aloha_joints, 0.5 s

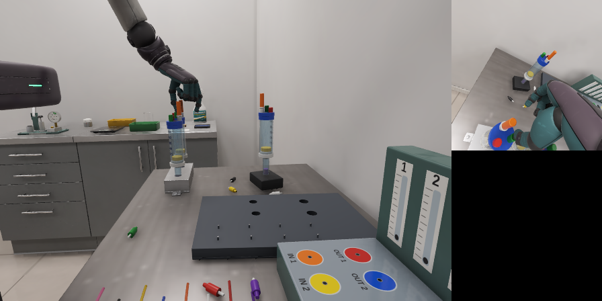R joints -63 39 7 104 -68 39 125, 325 436 233, -2 8 -100, 100 0 -2, 30, tips 14 16 124, 15 77 126, 6 44 74, -10 40 66, -21 39 60. Torso joints 883. Base. Camera 594 -337 290, -19 95 -23, 98 19 -3
[-1.106, 0.685, 0.125, 1.814, -1.185, 0.687, 2.190, 0.31, 0.014, 0.016, 0.124, 0.015, 0.077, 0.126, 0.006, 0.044, 0.074, -0.010, 0.040, 0.066, -0.021, 0.039, 0.060, 0.883, 0.000, 0.000, 0.000]

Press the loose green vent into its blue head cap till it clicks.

[-1.118, 0.694, 0.115, 1.816, -1.198, 0.689, 2.210, 0.31, 0.016, 0.015, 0.124, 0.015, 0.077, 0.126, 0.006, 0.043, 0.074, -0.010, 0.040, 0.066, -0.021, 0.039, 0.060, 0.882, 0.000, 0.000, 0.000]
